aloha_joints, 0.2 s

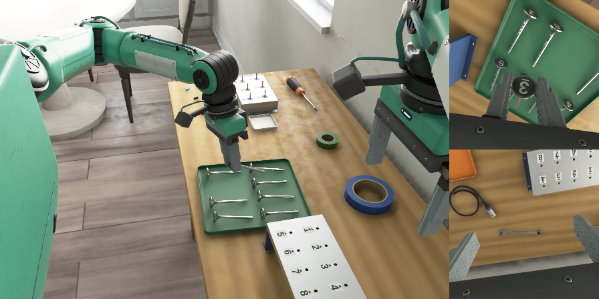R joints 108 22 -88 91 -73 98 -110, 576 -47 372, 0 0 -100, 0 100 0, 110. L joints 42 71 -47 129 77 -83 66, 453 310 137, 14 -19 -97, -24 95 -21, 27. Torso joints 606. Camera 302 -346 702, 16 77 -62, 98 -20 0
[0.732, 1.241, -0.823, 2.249, 1.348, -1.441, 1.154, 0.24, 1.886, 0.392, -1.539, 1.588, -1.277, 1.714, -1.921, 1.00, 0.606]

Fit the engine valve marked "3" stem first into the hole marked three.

[0.831, 1.132, -0.834, 2.174, 1.463, -1.547, 1.284, 0.00, 1.886, 0.407, -1.539, 1.594, -1.277, 1.718, -1.928, 1.00, 0.606]
